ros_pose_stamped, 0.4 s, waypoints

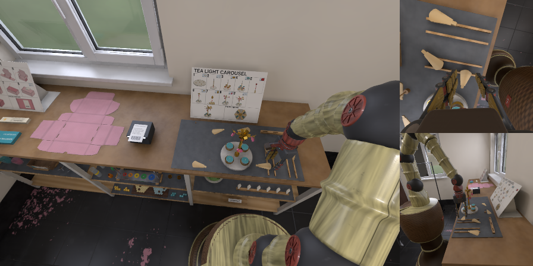R 431 -161 72, 0 1 -100, -99 -15 0, 49. Base. Camera 48 190 865, 57 1 -82, 2 -100 0
pose: {position: {x: 0.4314, y: -0.1608, z: 0.0716}, orientation: {x: -0.757, y: 0.653, z: 0.002, w: 0.003}}
gripper: {position: 0.0493}
base: {forward: 0.0000, left: 0.0000, turn_left: 0.000}

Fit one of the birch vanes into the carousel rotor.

pose: {position: {x: 0.4318, y: -0.1617, z: 0.0583}, orientation: {x: -0.740, y: 0.672, z: -0.003, w: 0.001}}
base: {forward: 0.0001, left: -0.0001, turn_left: 0.000}
